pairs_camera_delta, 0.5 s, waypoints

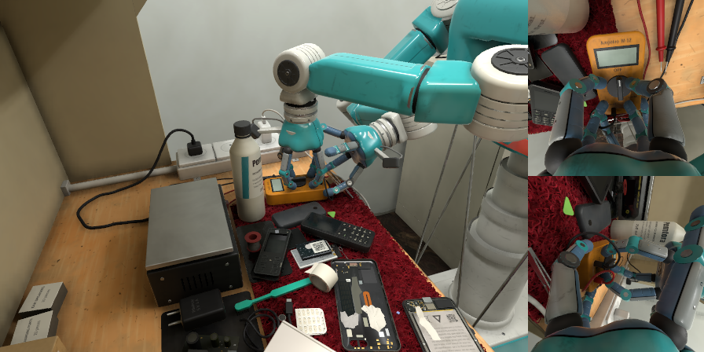R 105 -15 670, -89 46 -1, -45 -87 20, 126, tips 0 -49 127, 98 0 106, 0 96 108, -56 0 124. L 74 4 675, 7 85 52, -70 -33 63, 38, tips 0 26 124, 26 0 123, 0 -25 123, -26 0 123. Camera 411, -7 -85 -52

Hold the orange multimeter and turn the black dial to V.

R: position x=-1 y=-1 z=+0 rotation rx=-0.1 ry=+0.1 rz=+0.2 grip=-10 thumb thumb_x=+0 thumb_y=+21 thumb_z=-2 index index_x=+0 index_y=+0 index_z=+0 middle middle_x=+0 middle_y=+3 middle_z=-3 ring ring_x=+23 ring_y=+1 ring_z=-1 | L: position x=+1 y=+2 z=+0 rotation rx=+0.0 ry=+0.0 rz=-0.1 grip=+1 thumb thumb_x=+0 thumb_y=-1 thumb_z=-1 index index_x=+0 index_y=+0 index_z=+0 middle middle_x=+0 middle_y=-3 middle_z=+1 ring ring_x=+0 ring_y=+0 ring_z=+0
